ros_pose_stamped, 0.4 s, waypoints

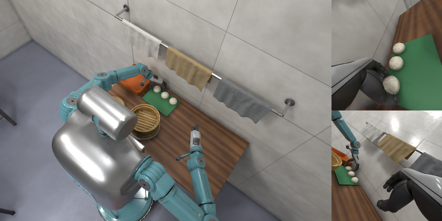R 417 -232 212, 51 29 -81, 70 41 58, 36, tips 15 22 124, 21 72 126, 4 72 126. L 628 191 38, 0 0 -100, -67 74 0, 68, tips 15 -6 125, 21 -90 126, 4 -88 126. Base. Camera -128 -382 1372, 42 27 -87, 62 -79 6
right_pose: {position: {x: 0.4170, y: -0.2320, z: 0.2121}, orientation: {x: 0.475, y: 0.824, z: 0.267, w: 0.153}}
right_gripper: {position: 0.0356}
right_thumb: {thumb_x: 0.0147, thumb_y: 0.0216, thumb_z: 0.1244}
right_index: {index_x: 0.0211, index_y: 0.0721, index_z: 0.1255}
right_middle: {middle_x: 0.0041, middle_y: 0.0724, middle_z: 0.1258}
left_pose: {position: {x: 0.6282, y: 0.1914, z: 0.0381}, orientation: {x: 0.361, y: -0.933, z: -0.001, w: 0.002}}
left_gripper: {position: 0.0678}
left_thumb: {thumb_x: 0.0152, thumb_y: -0.0065, thumb_z: 0.1246}
left_index: {index_x: 0.0209, index_y: -0.0902, index_z: 0.1260}
left_middle: {middle_x: 0.0041, middle_y: -0.0884, middle_z: 0.1255}
base: {forward: 0.0000, left: 0.0000, turn_left: 0.000}

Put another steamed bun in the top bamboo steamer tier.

right_pose: {position: {x: 0.4170, y: -0.2318, z: 0.2118}, orientation: {x: 0.475, y: 0.824, z: 0.266, w: 0.153}}
right_gripper: {position: 0.0359}
right_thumb: {thumb_x: 0.0149, thumb_y: 0.0221, thumb_z: 0.1244}
right_index: {index_x: 0.0211, index_y: 0.0722, index_z: 0.1255}
left_pose: {position: {x: 0.6286, y: 0.1912, z: 0.0273}, orientation: {x: 0.359, y: -0.933, z: -0.001, w: 0.001}}
left_gripper: {position: 0.0661}
left_index: {index_x: 0.0209, index_y: -0.0870, index_z: 0.1260}
left_middle: {middle_x: 0.0041, middle_y: -0.0874, middle_z: 0.1255}
base: {forward: 0.0002, left: -0.0002, turn_left: 0.000}
